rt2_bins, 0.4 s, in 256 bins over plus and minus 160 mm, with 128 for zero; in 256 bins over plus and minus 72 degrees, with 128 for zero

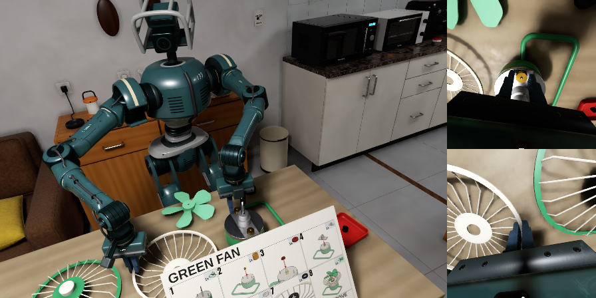R 477 -443 42, 0 -1 -100, -52 -86 0, 5. L 522 -90 93, 0 0 -100, 38 92 0, 28. Base. Camera 1110 -497 759, -72 46 -52, 58 81 -9

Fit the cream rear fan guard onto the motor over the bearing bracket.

0 129 136 180 129 128 128 254 129 138 161 128 128 157 189 128 128 128
